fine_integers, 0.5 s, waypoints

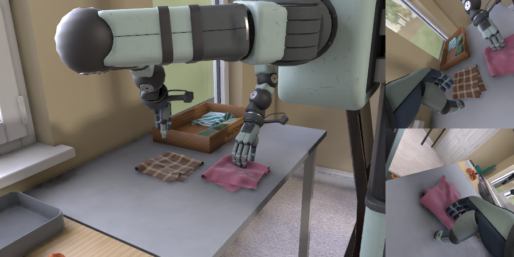R 310 -145 754, 1 8 -100, 0 100 8, 47, tips 13 9 104, 18 69 105, 3 69 105, -11 68 102. L 427 95 912, 5 -8 -100, -54 84 -9, 40, tips 12 -13 104, 18 -66 105, 3 -65 106, -10 -66 102. Base. Camera -142 781 1223, 54 -77 -33, -83 -56 -4
30999,-14530,75419,-40,31263,1236,4728,1256,899,10420,1785,6901,10543,312,6874,10545,-1092,6826,10242,42746,9509,91197,-8718,29914,-1404,3988,1215,-1306,10449,1758,-6569,10514,339,-6540,10555,-1040,-6621,10222,0,0,0

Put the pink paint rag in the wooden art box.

31002,-14203,75191,-46,31263,1321,3511,1266,1588,10478,1784,6341,10566,315,6462,10561,-1042,6424,10244,42764,9514,91197,-8720,29920,-1393,3994,1224,-1291,10450,1754,-6575,10512,343,-6546,10551,-1037,-6656,10221,9,-18,-1
